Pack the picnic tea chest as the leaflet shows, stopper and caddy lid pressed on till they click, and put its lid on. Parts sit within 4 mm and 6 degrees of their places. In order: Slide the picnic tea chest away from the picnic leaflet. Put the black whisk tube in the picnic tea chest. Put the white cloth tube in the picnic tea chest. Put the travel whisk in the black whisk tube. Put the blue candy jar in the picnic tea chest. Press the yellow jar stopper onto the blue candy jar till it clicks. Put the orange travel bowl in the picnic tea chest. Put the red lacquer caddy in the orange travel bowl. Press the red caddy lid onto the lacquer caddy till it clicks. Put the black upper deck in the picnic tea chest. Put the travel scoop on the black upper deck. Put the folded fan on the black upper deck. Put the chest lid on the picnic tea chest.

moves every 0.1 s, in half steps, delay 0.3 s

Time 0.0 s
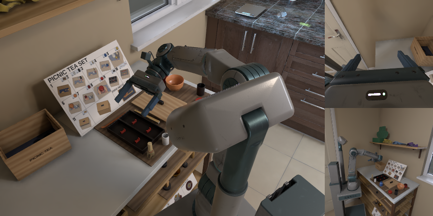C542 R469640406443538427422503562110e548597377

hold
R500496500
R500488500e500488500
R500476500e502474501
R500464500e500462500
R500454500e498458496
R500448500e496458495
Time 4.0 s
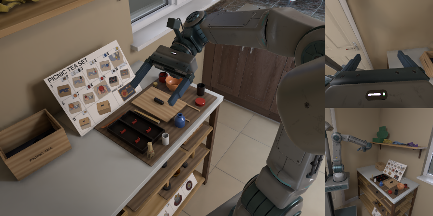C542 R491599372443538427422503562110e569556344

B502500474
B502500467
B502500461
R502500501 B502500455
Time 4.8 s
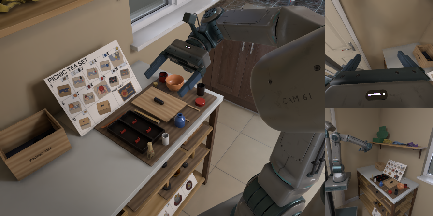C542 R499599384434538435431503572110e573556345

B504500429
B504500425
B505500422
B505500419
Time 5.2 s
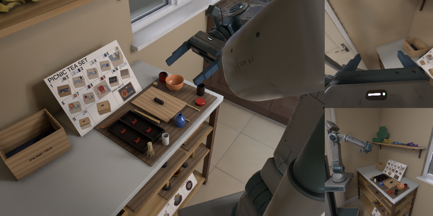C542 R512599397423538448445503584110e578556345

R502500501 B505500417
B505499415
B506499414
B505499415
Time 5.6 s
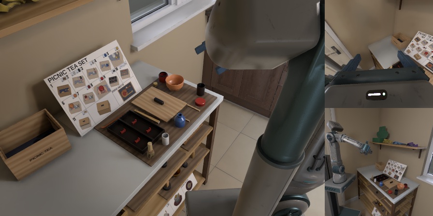C542 R532599411413537467466503594110e584556345

B505499416
B505499417
B505500419
B505500423
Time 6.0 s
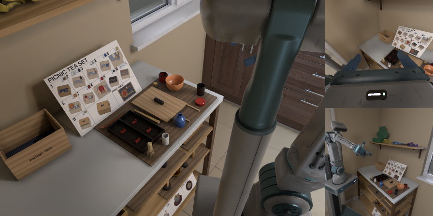C542 R556599420408537490491503600110e590556342

B505500426
B504500429
B504500433
B504500439
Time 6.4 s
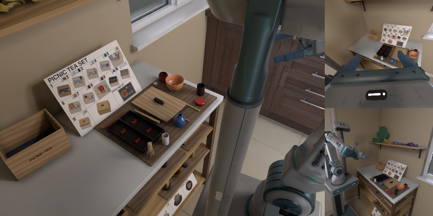C542 R581599422408537513515503599110e595556339

B503500445
B503500451
B503500457
R499500502 B502500463
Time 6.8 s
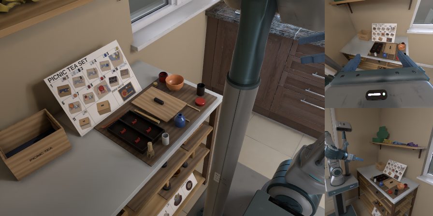C542 R601599419413537531535503594110e598556335

B502500470
B502500478
B501500485
R499500502 B500500492
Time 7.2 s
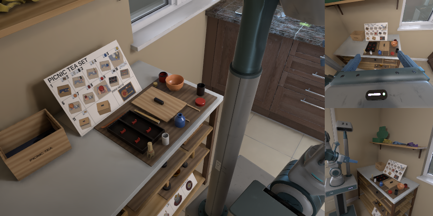C542 R615599415418537543547503588110e600556332

B500500499
B502500507
R500500500 B504500514
B506500522
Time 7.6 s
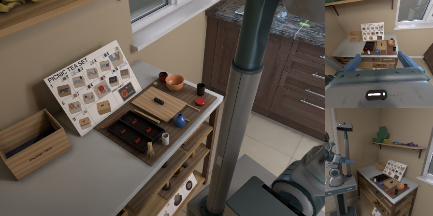C542 R619599413420537547552503586110e601556331

B508500529
B510500535
B512500540
B514500546
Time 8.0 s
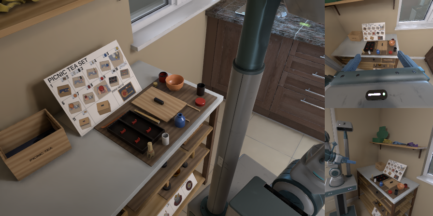C542 R617599416419538544549503587110e601556333

B516501552
R499500502 B517501558
B518501562
B520501566
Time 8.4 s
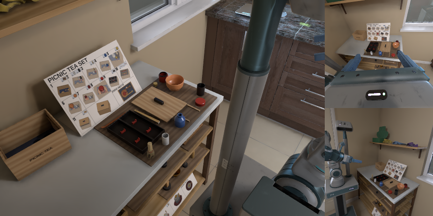C542 R610599424414537534538503592110e604556340

B521501571
R500500500 B522501575
B523502579
B524502581
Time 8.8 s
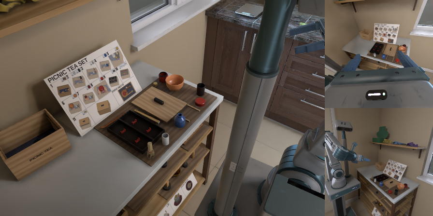C542 R597599435409537518520503598110e607556352

R499500502 B525502583
B525502583
B525502585
B525502585
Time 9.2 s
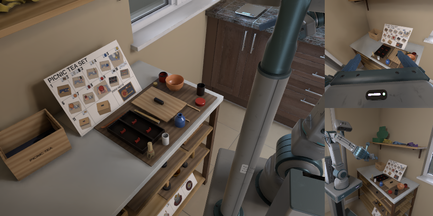C542 R578599445407538496497503600110e606556366

B525502585
B525502584
B525502582
B524502579
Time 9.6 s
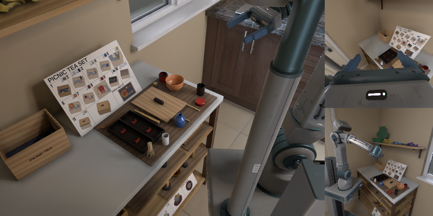C542 R555599450411538473472503596110e603556381

B523502577
B522502574
B521502570
B520502565
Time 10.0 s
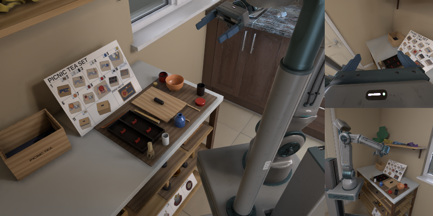C542 R532599450421537451449503586110e596556395

B518502560
B517501555
B515501550
R502500501 B514501546
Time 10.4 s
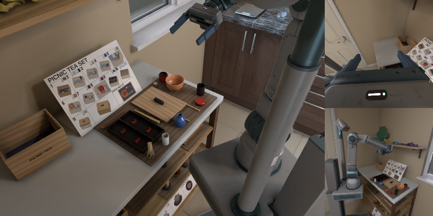C542 R513599445433538435431503573110e587556405

B512501540
B510501533
B508501526
B506501520
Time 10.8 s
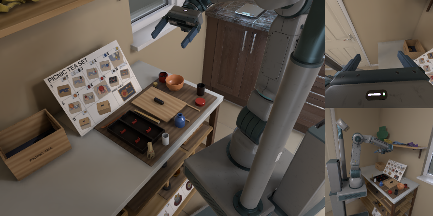C542 R500599439444538426421503561110e579556411

R502500501 B504501514
hold
hold
hold
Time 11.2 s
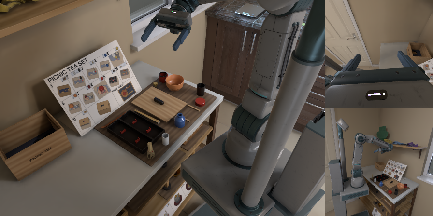C542 R494599435451538421416503554110e575556414

hold
B500500500
hold
R499500502
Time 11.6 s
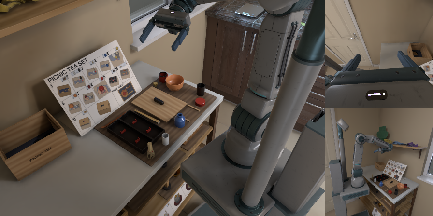C542 R493599435452538421415503553110e574556415

R496498502
R493496503500500503500
R492496504499502504500
R489496505499502504500
R487496505499502504500e499502509
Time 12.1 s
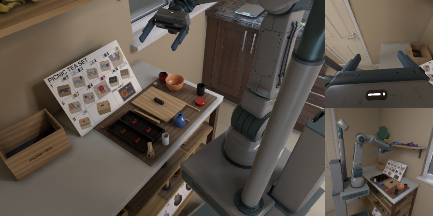C542 R493599435452537421415503553110e575556415

R484496508499502504500e496502509
R481494509499502504500e498502513
R479494509498504506500e502504518
R476496510498504506500e500504520
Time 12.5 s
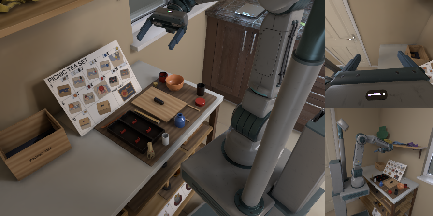C542 R490598436450535421416501554110e575556417

R472496512498504506500e497506522
R469498512497504508500e493506524
R465500514495504507500e491506526
R462502515497504505500e487508528
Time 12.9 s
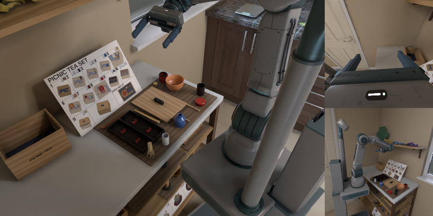C542 R486597438447532422417498556110e575557421

R458506514497506505500e485508528
R453510513495506504500e482510529
R452514512494506501500e475510531
R447518512494506501500e470510528
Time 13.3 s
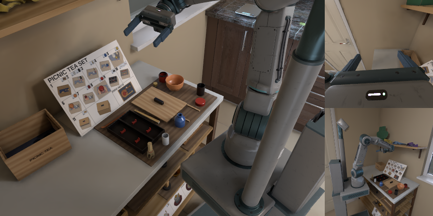C542 R478597441443528422419496558110e573559428

R441522510496506499500e466512527
R438528507497506498500e461514526
R436532503497506498500e457514523
R434538500495506497500e452514520
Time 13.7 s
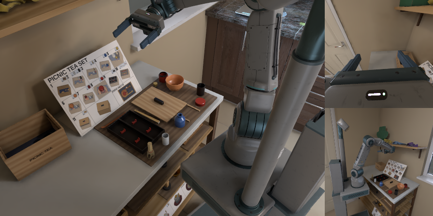C542 R467601444440523424421498561110e568561435

R432544496496506495500e447514516
R430548492499506492500e445516512
R430552487501506491500e442516505
R431556483501506491500e440516501
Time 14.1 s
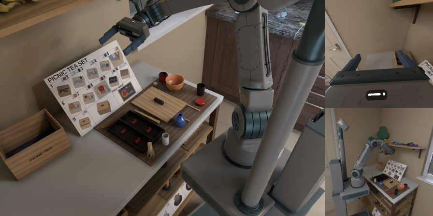C542 R453608444438522425423502564110e558565441

R433558477501506491500e436516496
R434562472503504490500e435518491
R436564469505504489500e436518486
R440564467508504489500e438516480
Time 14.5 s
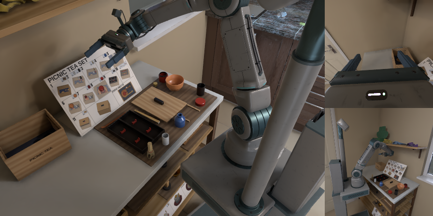C542 R437620442437526427426507567110e545569443

R444562465510504490500e440516474
R446562462510502490500e440518470
R450562460510502490500e443518467
R453556459511502491500e448516463
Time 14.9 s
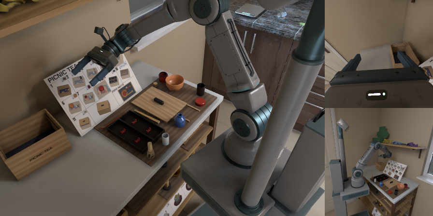C542 R423634435437534430428511569110e531573440

R459554458513502492500e452514461
R463550459513502492500e457514460
R466546461512500494500e460514459
R471540462513500495500e466512458
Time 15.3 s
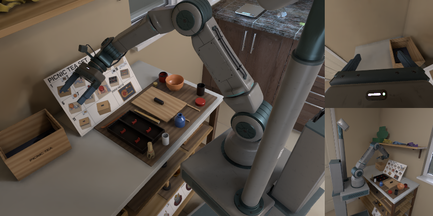C542 R412648426440544433430511571110e518577433

R474538464512500497500e470512459
R477534467511500495500e474512461
R479528468510500497500e477510464
R482524470511500498500e480508466
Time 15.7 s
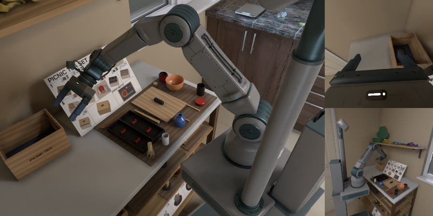C542 R405659417442553438430508571110e509580424

R486520475508500499500e485508470
R490516480508500499500e486506475
R490514483e490506480
R492510487506500499500e492504484
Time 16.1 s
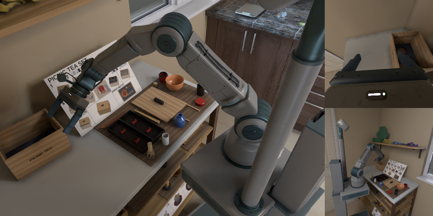C542 R400666409444559442430503572110e504583416

R494506491e494504488
R498502496e497502493
hold
hold
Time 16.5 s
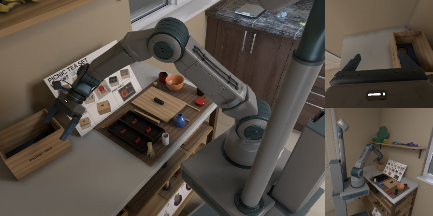C542 R398669406445563445430501571110e502584411

hold
R474512501500500500481
R443524504500500500460
R419538506500500500460
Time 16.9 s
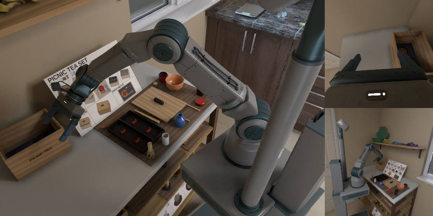C542 R398669405445563446430500572110e501584411

R409542506502500501460
R411546508502500501468
R419550506502502501494
R448556504
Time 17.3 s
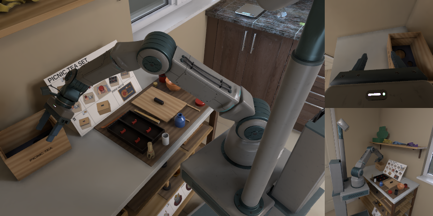C542 R385676406445563446430500571056e493593412

R479556502
R495550504
R499542502499500502500
R498526499
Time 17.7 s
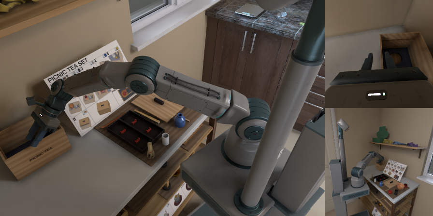C542 R371687407444563446431500572036e482614413

hold
hold
R500500503500500500464
R500500503
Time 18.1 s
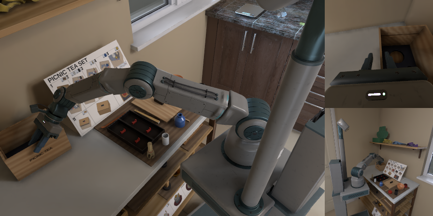C542 R370695407444563446431500572036e480619415

R502500501
hold
hold
hold
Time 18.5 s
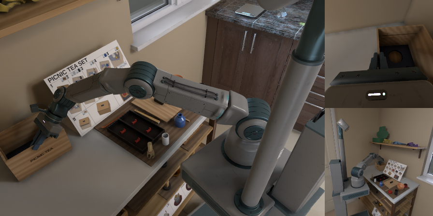C542 R370694408444563446431500572006e480619415

R518498488e506474485
R536496474
R552496461
R560496454
R565496458503500500500
R565498458
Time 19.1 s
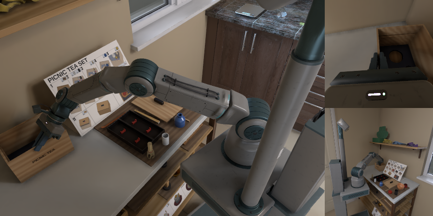C542 R374694405444562446431501572006e482615413

R566498459
R570498461
R569498466
R569500468502500501500
